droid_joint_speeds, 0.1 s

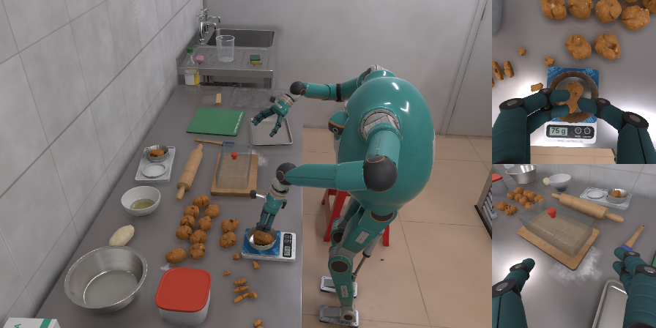R joints 34 51 -26 123 56 -59 99, 477 -113 152, 53 58 -62, 73 -68 -1, 120, tips 0 -69 146, 12 68 147, -12 68 147. L joints -30 101 17 121 -104 52 -46, 349 470 105, 33 5 -94, 15 -99 1, 10, tips 0 14 130, 12 -13 131, -12 -13 131. Torso joints 484. Base. Camera 117 1502 1078, 22 -80 -56, -96 -26 -1

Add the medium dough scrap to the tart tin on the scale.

[-0.01, 0.01, 0.01, 0.00, 0.01, 0.01, -0.01, 0.06, 0.000, 0.000, 0.000, 0.000, 0.000, 0.000, 0.000, 0.000, 0.000, 0.20, 1.14, -1.17, -0.12, 0.09, -1.35, 0.54, 0.92, 0.000, 0.000, 0.000, 0.000, 0.000, 0.000, 0.000, 0.000, 0.000, 0.000, 0.000, 0.000, 0.00]
